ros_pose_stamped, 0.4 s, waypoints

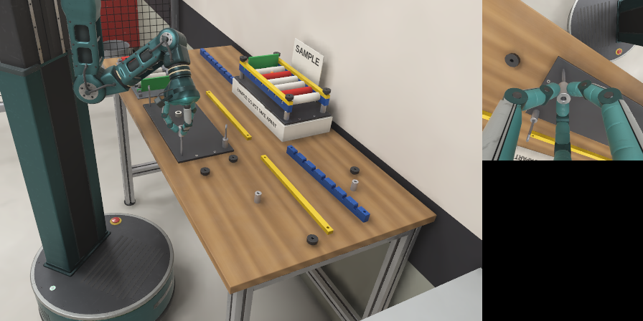R 322 37 102, 0 0 -100, -75 66 0, 12, tips 0 -13 152, 13 8 152, -13 7 152. Base. Camera 829 -926 756, -26 78 -57, 93 36 7
pose: {position: {x: 0.3222, y: 0.0371, z: 0.1018}, orientation: {x: 0.409, y: -0.912, z: 0.000, w: 0.002}}
gripper: {position: 0.0119}
thumb: {thumb_x: 0.0000, thumb_y: -0.0128, thumb_z: 0.1519}
index: {index_x: 0.0133, index_y: 0.0077, index_z: 0.1517}
middle: {middle_x: -0.0127, middle_y: 0.0073, middle_z: 0.1520}
base: {forward: 0.0000, left: 0.0000, turn_left: 0.000}

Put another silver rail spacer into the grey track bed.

pose: {position: {x: 0.3220, y: 0.0372, z: 0.0939}, orientation: {x: 0.409, y: -0.912, z: 0.000, w: 0.002}}
gripper: {position: 0.0000}
thumb: {thumb_x: 0.0000, thumb_y: -0.0011, thumb_z: 0.1457}
index: {index_x: -0.0015, index_y: -0.0012, index_z: 0.1428}
middle: {middle_x: 0.0031, middle_y: -0.0020, middle_z: 0.1428}
base: {forward: -0.0002, left: 0.0000, turn_left: 0.000}
